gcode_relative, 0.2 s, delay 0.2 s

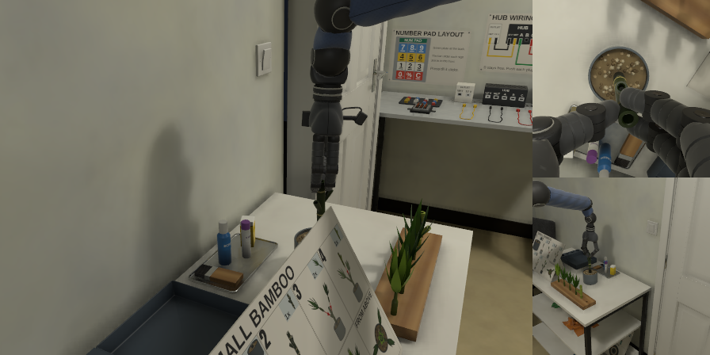R 536 -868 227, 4 6 -100, 13 99 7, 2, tips 0 -12 176, 15 8 176, -15 16 178. Base. Camera 733 18 613, -8 -92 -39, -100 9 -1

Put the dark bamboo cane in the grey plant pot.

G91 G1 X0.4 Y-0.7 Z-5.1 A0.1 B-0.4 C-0.5 S0.0
